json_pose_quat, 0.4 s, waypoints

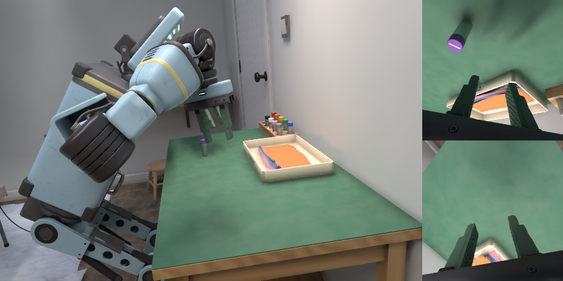R 398 -407 986, 14 -7 -99, -87 47 -16, 45. L 440 31 915, 28 -39 -88, 82 58 1, 40. Base. Camera 331 -1109 1178, 7 96 -27, 99 -10 -11
{"right": {"position": [0.398, -0.407, 0.986], "rotation": [0.042, -0.510, 0.856, -0.067], "gripper": 0.045}, "left": {"position": [0.440, 0.031, 0.915], "rotation": [0.223, 0.446, 0.860, -0.112], "gripper": 0.040}, "base": [0.000, 0.000, 0.000]}

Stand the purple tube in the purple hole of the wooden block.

{"left": {"position": [0.375, 0.024, 0.901], "rotation": [0.206, 0.545, 0.801, -0.139]}}
